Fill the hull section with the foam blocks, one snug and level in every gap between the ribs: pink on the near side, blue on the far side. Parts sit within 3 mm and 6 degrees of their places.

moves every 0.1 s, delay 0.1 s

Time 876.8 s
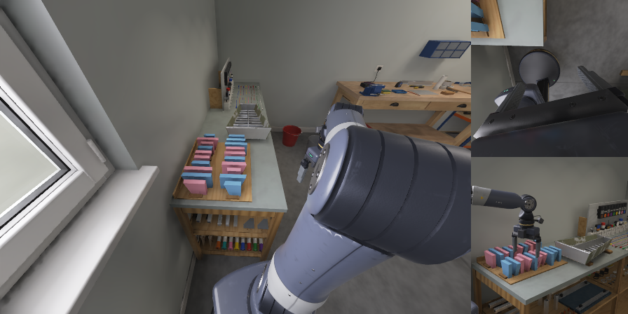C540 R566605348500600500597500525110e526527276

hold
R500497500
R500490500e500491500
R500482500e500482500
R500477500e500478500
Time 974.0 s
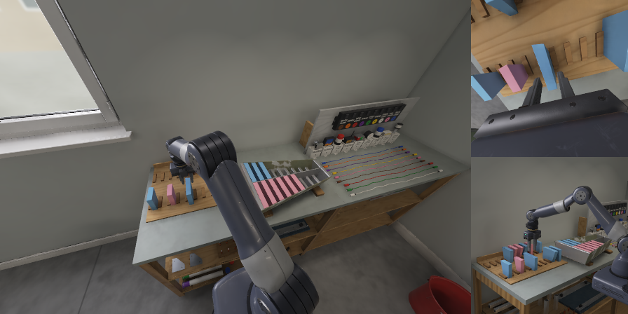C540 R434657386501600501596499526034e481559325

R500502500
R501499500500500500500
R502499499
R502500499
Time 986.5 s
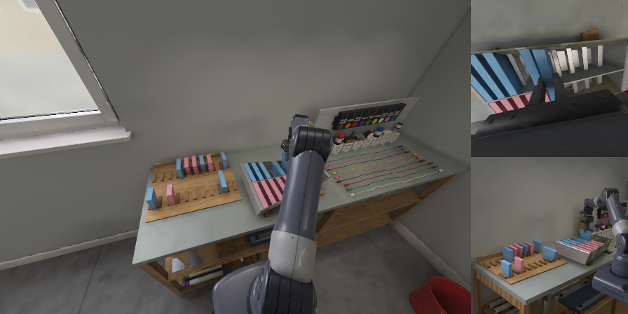C540 R570647417500600501596500526018e546563340

R501528496
R501523496
R500515497
R500509498500501500513
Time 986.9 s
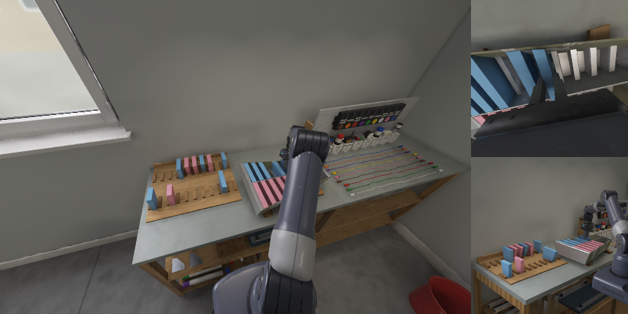C540 R571662416500600501596500526018e547567342

hold
hold
hold
hold
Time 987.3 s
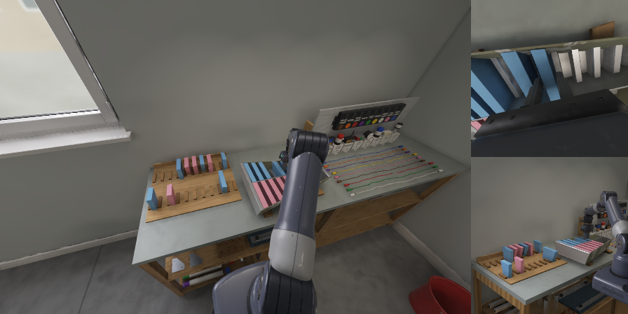C540 R571664416500600501597500526031e547568343

hold
R500490499
R497480499500500500504
R483474500501500500500
R466475501
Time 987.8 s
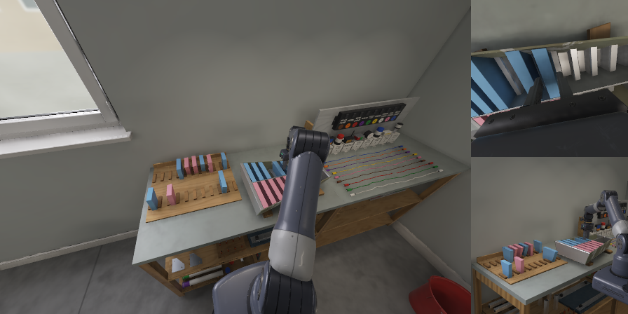C540 R570660416500600501597500526031e546566342

R450483503503499501500
R439493505505499502500
R433498506506500502500
R433499506506500502500
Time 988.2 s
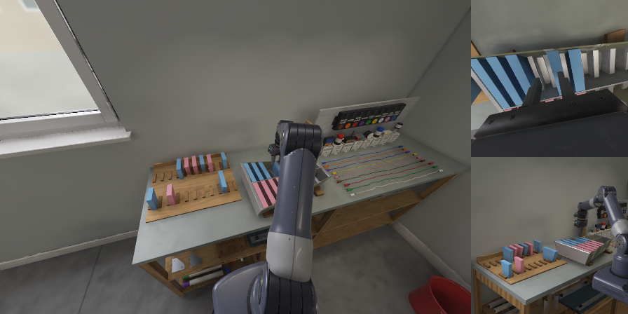C540 R550653418499600505596500526035e536559339

R433499506506500502500
R434499506505500502500
R434499506505500502500
R434499506506500502500
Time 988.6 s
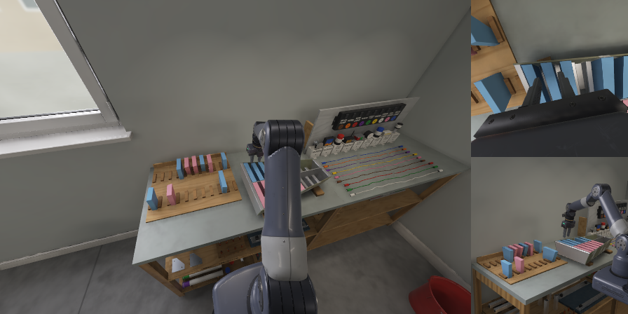C540 R521653421497599514597499526035e523556337

R435499506506500502500
R435499506506500502500
R434499506506500502500
R435498506506500502500
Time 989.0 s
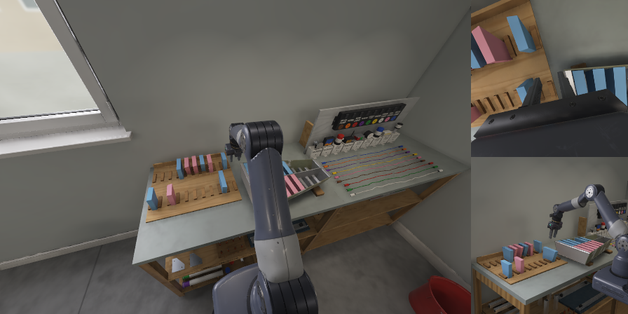C540 R495653424495598521597499526035e510557337

R435499506506500502500
R434498506506499502500
R434499506506499502500
R437499506506500502500
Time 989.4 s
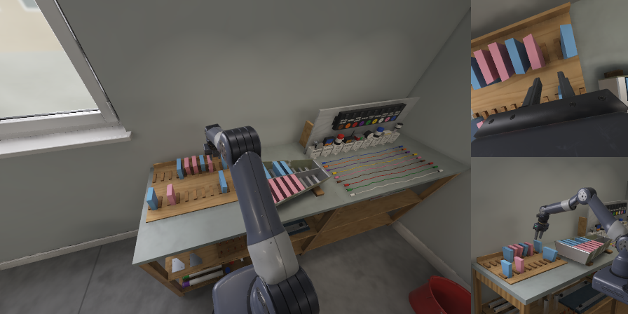C540 R466653428493595530597499526035e496563338

R443503505504500502500
R452508504503500501500
R469513503502500501500
R486513501
